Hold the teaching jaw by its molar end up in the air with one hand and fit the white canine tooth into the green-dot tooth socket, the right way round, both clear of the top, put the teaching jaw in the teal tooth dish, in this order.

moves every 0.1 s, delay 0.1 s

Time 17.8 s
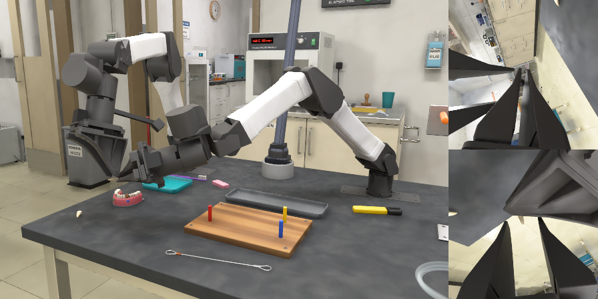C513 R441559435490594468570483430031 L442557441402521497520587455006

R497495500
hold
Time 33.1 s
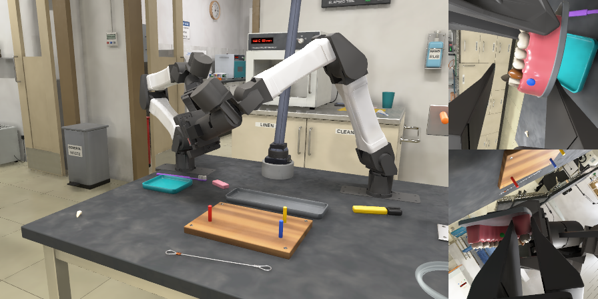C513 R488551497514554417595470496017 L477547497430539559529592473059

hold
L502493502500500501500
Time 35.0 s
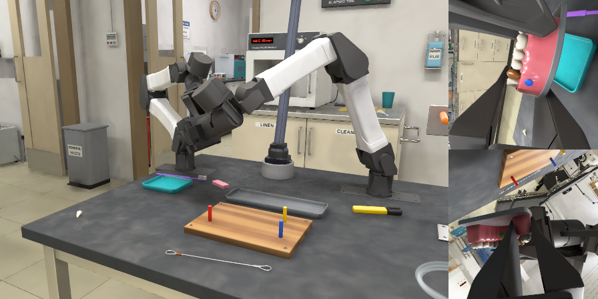C513 R488550497514554417595470496017 L477547497429540558530592474032

hold
hold
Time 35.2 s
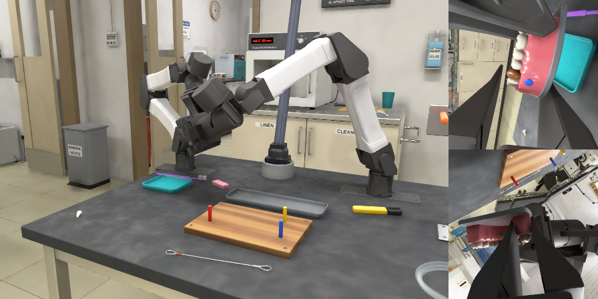C513 R488550497514554417595470496017 L477547497429540558530592474043

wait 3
L511489493
L521485484500500501500
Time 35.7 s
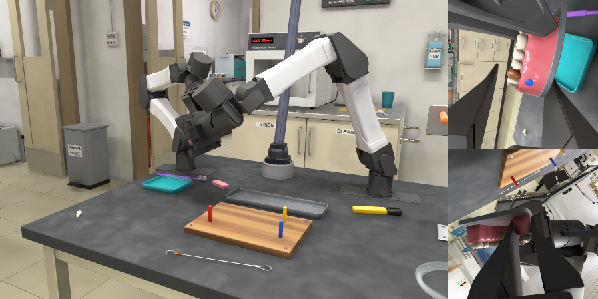C513 R488550497514554417595470496017 L477547497429540558530592474052

L530482480
R500498499500501499500 L535481477
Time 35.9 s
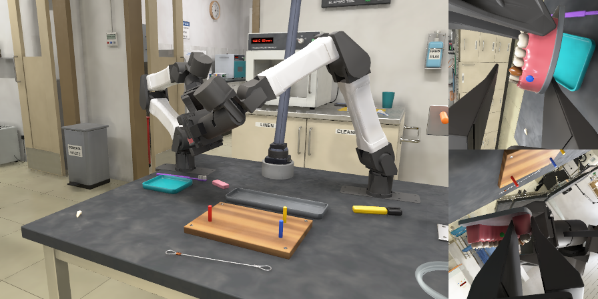C513 R488550497514554417595470496017 L479546496429539558529592474052

R494506499504506501500 L540481476499501500500
R487514498509512503500 L546480476
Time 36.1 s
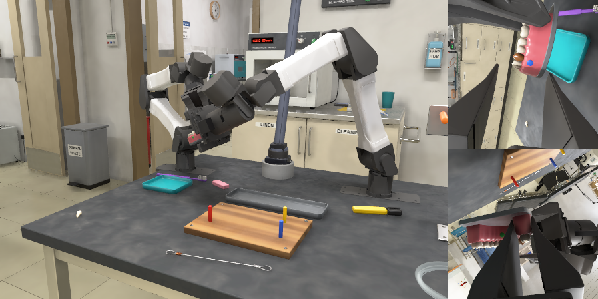C513 R488550497513554417595470496017 L485542491429539558529592474052

R480520499512518504500 L551478477
R478520500512521505500 L554477480
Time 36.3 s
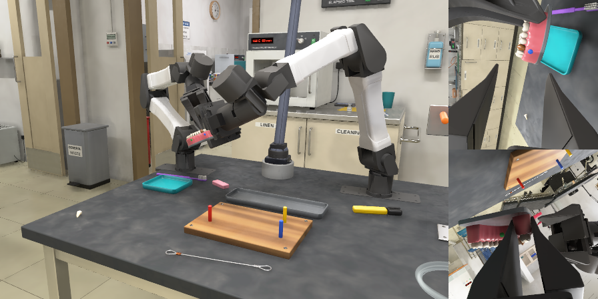C513 R486553497508558419596472490017 L492539487429540558529592473052

R477518501511521506500 L556476484
R476517501510522507500 L554477489501500500500
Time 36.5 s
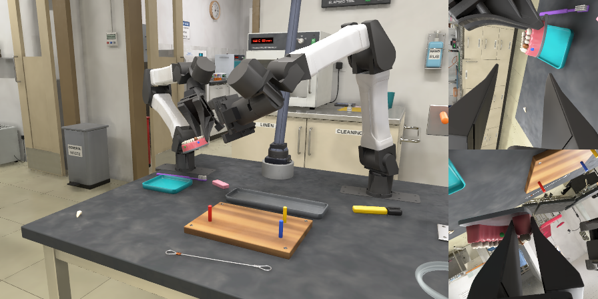C513 R482557497497564424595477477017 L500535482429540558529592473052

R475516502509522507500 L540484494
R474514503508522508500
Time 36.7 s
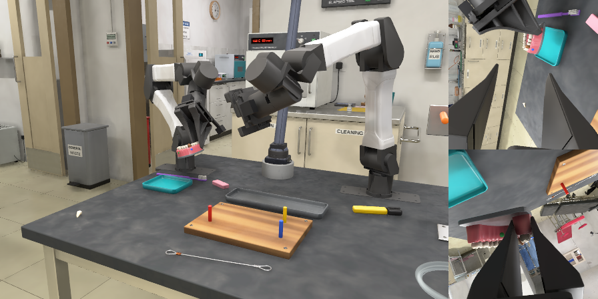C513 R478561498485569430592484464017 L509531480429540558530592473052

R473512504507521510500
R472511505506521511500
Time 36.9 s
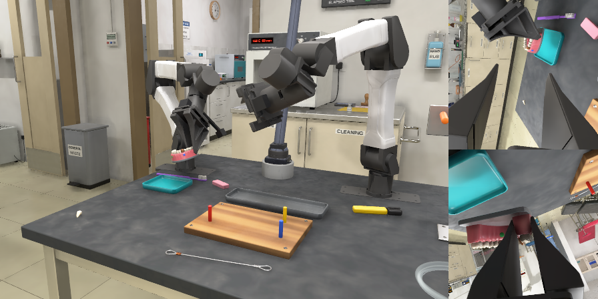C513 R474564499473572436587490452017 L513529479429540558530592473052

R471511507506520513500 L504498502501501501500
R471513508506519514500
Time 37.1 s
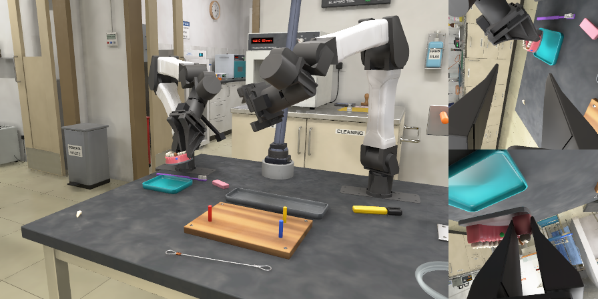C513 R469567500461573444581498442017 L514530479429540558530592473052

R477521507504515512500
R484527505502511509500 L504499501
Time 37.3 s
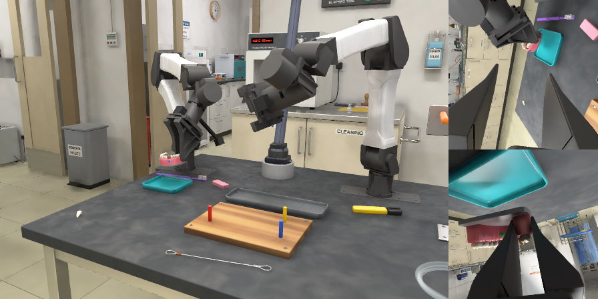C513 R466568500452572449576504435017 L514529479429540558530592474052

R490523504501507505500
hold
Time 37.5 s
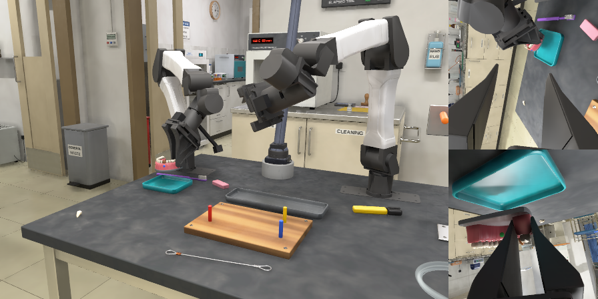C513 R462573502443569456569512429017 L514530479429540558530592474052

hold
hold
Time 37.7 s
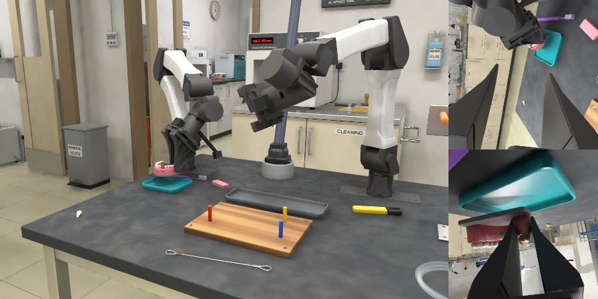C513 R461575502441569458567513427017 L514530479429540558529592474052

R501508495500499500500
R504514491501498499500
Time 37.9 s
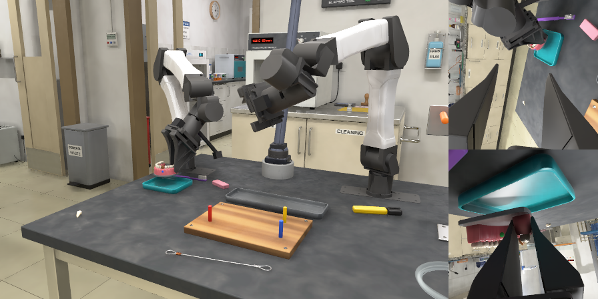C513 R462576502441569458567513427017 L514530479429540558529592474052

R504517491
R503515493501498500500
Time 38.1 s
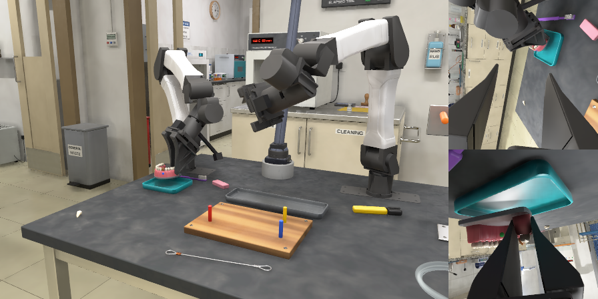C513 R462577501442569458568513427017 L514530479429540558529592474052

R501514496
R499512498
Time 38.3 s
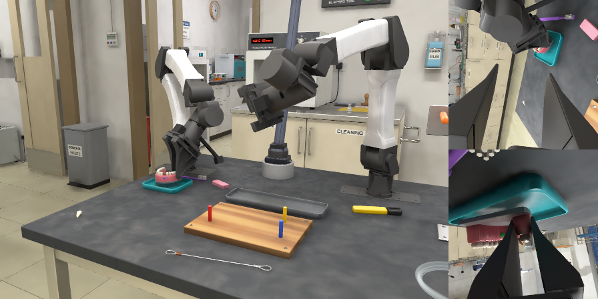C513 R463580500443570457569513429017 L514530479429540558529592474052

R499512500
R500510500
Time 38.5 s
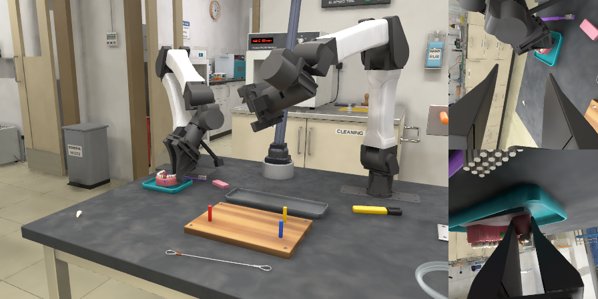C513 R463582499443570457569513429017 L514530479429540558529592474052

R500509501
hold
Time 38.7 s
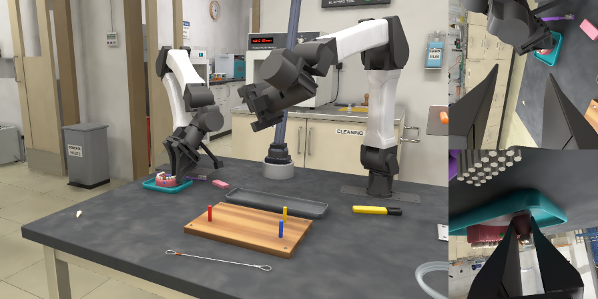C513 R463583499443569457569512429017 L514530479429540558529592474052

hold
R501508504502500498510
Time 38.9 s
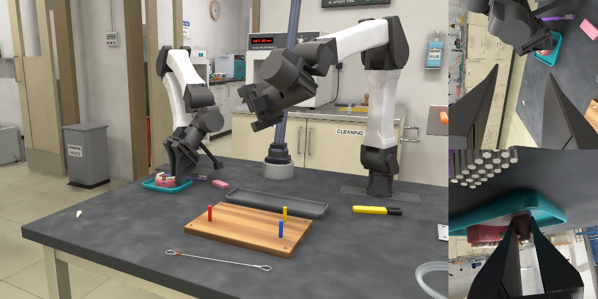C513 R463583498442569456569513428017 L514530479429540558529592474052

hold
hold
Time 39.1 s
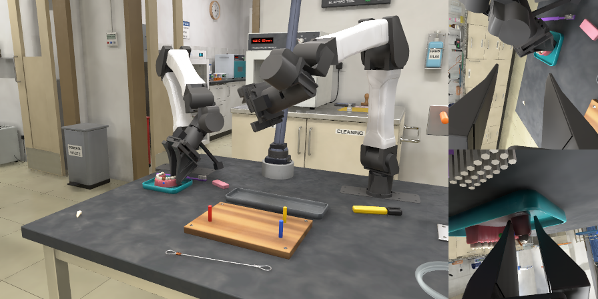C513 R463583498442569456569512428027 L514530479429540558529592474052

hold
R501505505
R501494503502500499500
R501482501500500499500
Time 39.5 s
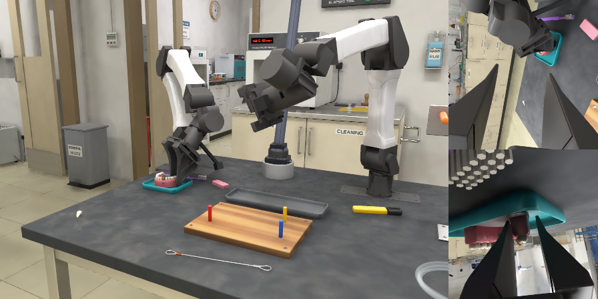C513 R463583498442569456569512428027 L514530479429540558529592474052

R502471500499500499500
R504464497497500499503
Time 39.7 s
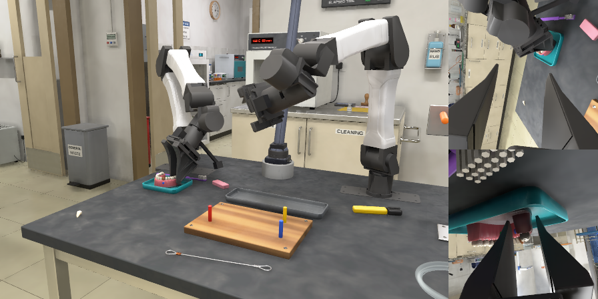C513 R463582499442569457569514429027 L514530479429540558529592474052

R507460499
R509457503498500500507
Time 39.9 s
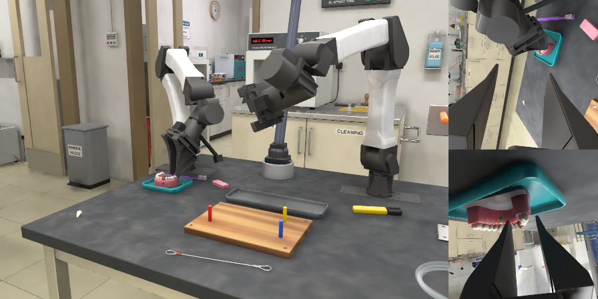C513 R463576499442569456569513429030 L514530479429540558529592474052

R511455507499501501500
R511457509500501501500
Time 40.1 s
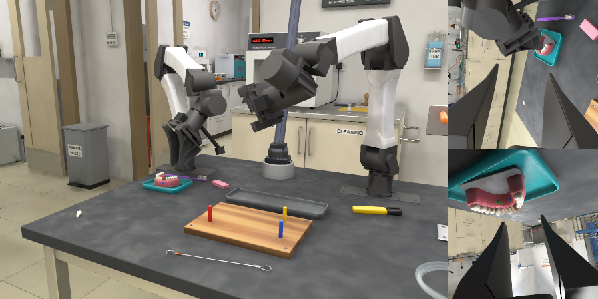C513 R464569499442568456569512429037 L514530479429540558529592474052

R508470507501501501500
R504483504
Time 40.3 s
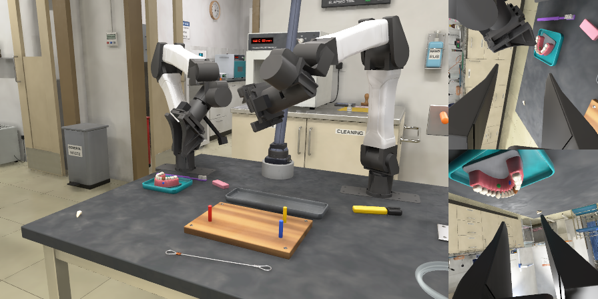C513 R466562500442568456569513429037 L514530479429540558529592474052

hold
hold
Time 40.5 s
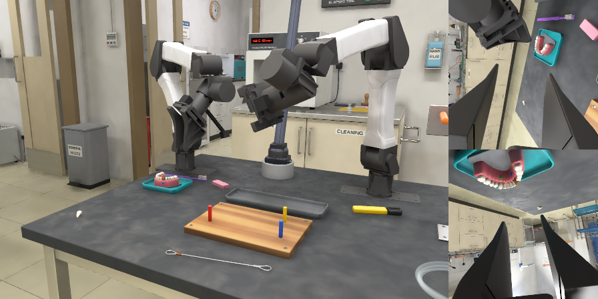C513 R467559502441568457569514429037 L514530479429540558529592474052

hold
hold
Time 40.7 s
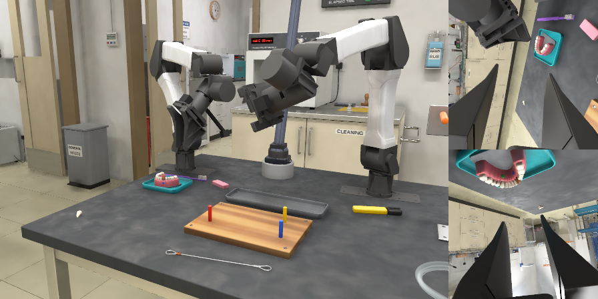C513 R467558502441568457568514428037 L514530479429540558529592474052

hold
hold
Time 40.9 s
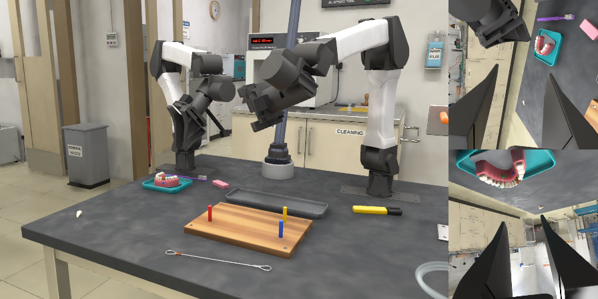C513 R467558502441568457568514428037 L514530479429540558529592474052

hold
hold
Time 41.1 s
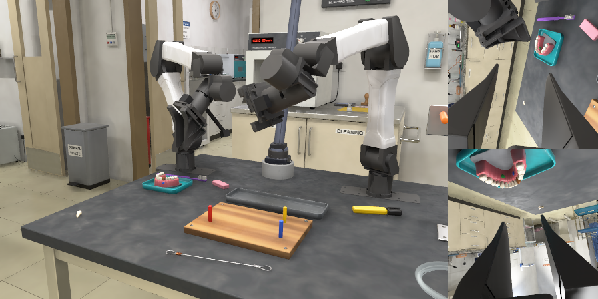C513 R467558502441568457568514428037 L514530479429540558529592474052

hold
hold
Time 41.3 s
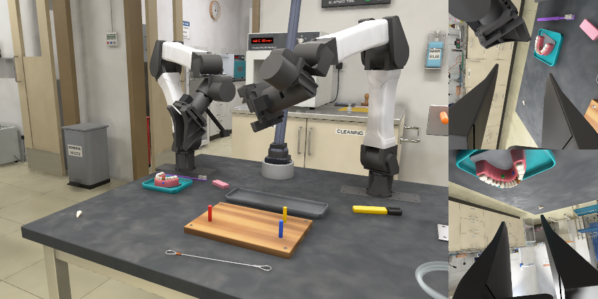C513 R467558502441568457568514428037 L514530479429540558529592474052

hold
hold
hold
hold
hold
hold
hold
hold
hold
hold
hold
hold
hold
hold
hold
hold
R501497498
done
